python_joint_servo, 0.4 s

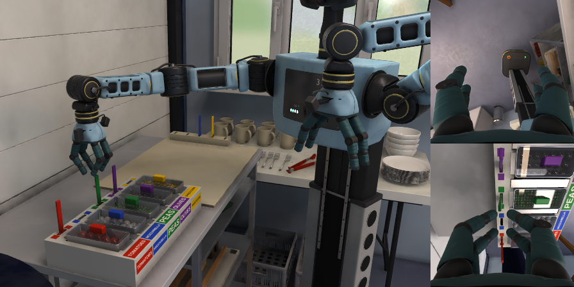R joints 84 38 -76 50 -99 95 70, 605 -351 192, -1 2 -100, -50 86 2, 14, tips 18 -15 131, 19 15 131, -19 15 131, -19 -15 131. L joints -10 131 33 127 -48 80 -41, 347 221 338, 0 0 -100, 0 -100 0, 112, tips 19 66 131, 19 -66 131, -19 -66 131, -19 66 131. Torso joints 784. Base. Camera 1047 666 619, -62 -71 -32, -76 65 1
right.servo_j([1.464, 0.668, -1.328, 0.871, -1.729, 1.657, 1.230])
right.gripper.move(0.014)
right.move_thumb(0.018, -0.015, 0.131)
right.move_index(0.019, 0.015, 0.131)
right.move_middle(-0.019, 0.015, 0.131)
right.move_ring(-0.019, -0.015, 0.131)
left.servo_j([-0.183, 2.278, 0.576, 2.212, -0.830, 1.391, -0.722])
left.gripper.move(0.112)
left.move_thumb(0.019, 0.066, 0.131)
left.move_index(0.019, -0.066, 0.131)
left.move_middle(-0.019, -0.066, 0.131)
left.move_ring(-0.019, 0.066, 0.131)
torso.move(0.784)
base.move(0.000, 0.000, 0.000)

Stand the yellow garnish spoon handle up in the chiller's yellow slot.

right.servo_j([1.466, 0.665, -1.328, 0.865, -1.729, 1.658, 1.225])
right.move_index(0.019, 0.016, 0.131)
right.move_ring(-0.019, -0.015, 0.130)
left.servo_j([-0.184, 2.280, 0.578, 2.212, -0.828, 1.390, -0.721])
base.move(0.000, 0.000, -0.009)
